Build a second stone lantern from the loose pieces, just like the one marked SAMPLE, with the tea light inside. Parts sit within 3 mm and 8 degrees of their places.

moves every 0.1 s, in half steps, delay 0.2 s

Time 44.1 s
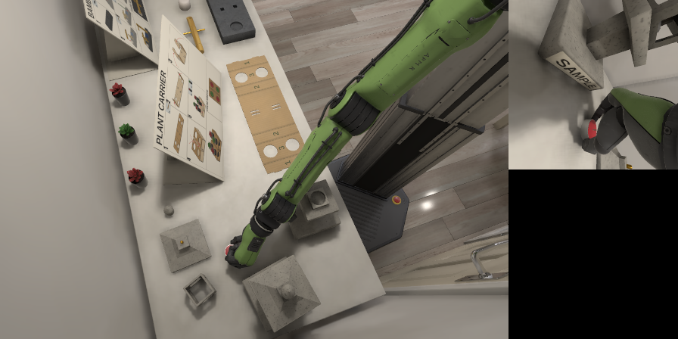C568 R491729280442581508486500401022t515521625i515571626m506543574r490540566e560649348

Rt501513498i501488498m500500497r500500497
Rm500500497r500500497
Rm500500497r500500497
Rm500500497r500500497
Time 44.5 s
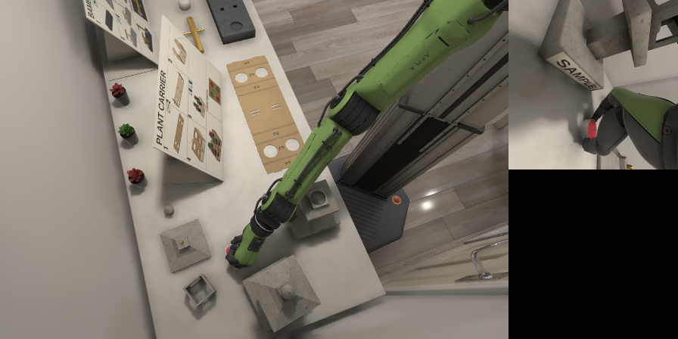C568 R491729280442581508486500401020t515522624i515570625m506543570r490540563e560650348

hold
Rm500500497r500501497
R500496500
R500494500
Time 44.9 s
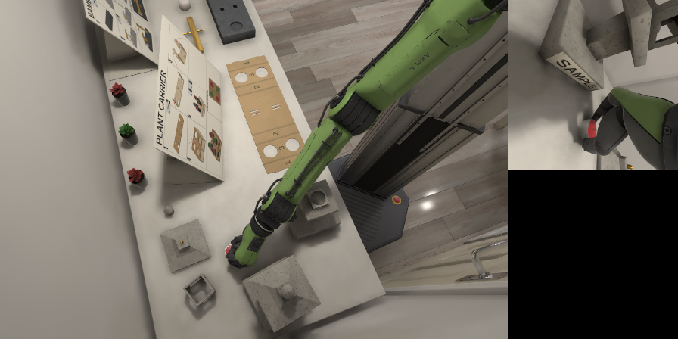C568 R491729280442581508486500401020t515522624i515569626m507543567r490540559e560650348

R500486500i502488497m500501498r500501499
R500480500
R500474500
R500472500500502500500
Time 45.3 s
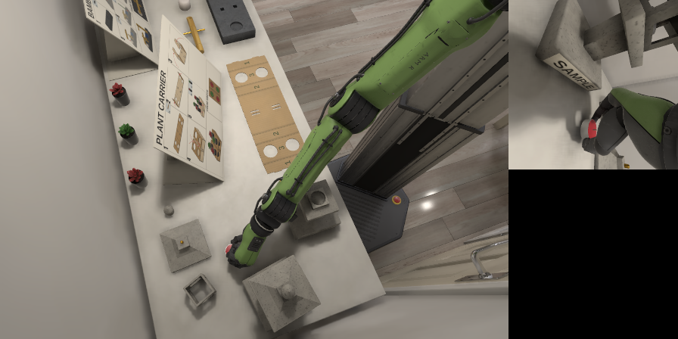C568 R491726280442581509486500401020t515522624i516569625m507544563r490542556e560650350

R500478500
R500486498
R500494500
hold
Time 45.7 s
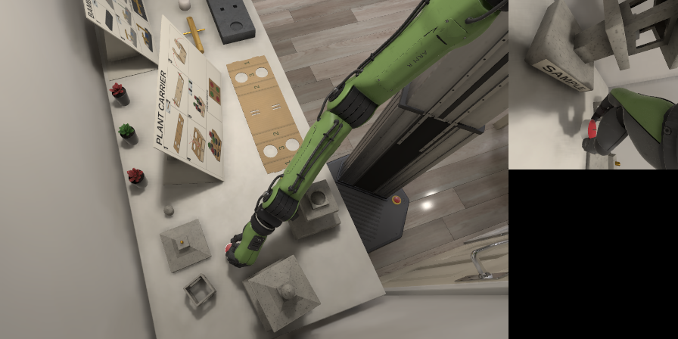C568 R491722280442581509485500401020t515522624i516569625m507544563r490542556e560651353

hold
hold
R502488500
R506476499
R520464504502502498500
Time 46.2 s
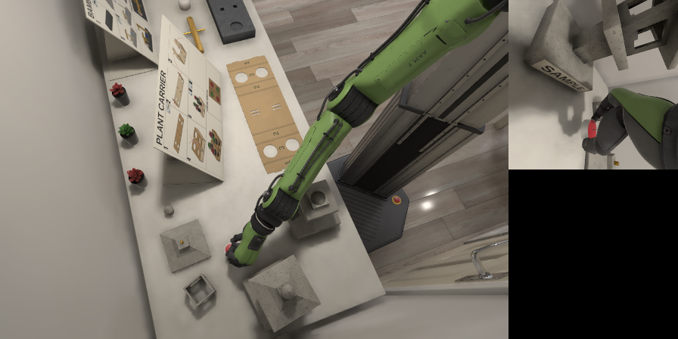C568 R491721280442581509485500401020t515522624i516569625m507544563r490542556e560651354

R537456510504502496500
R556452524506498497500
R570450537508496497500
R576450546508494499500
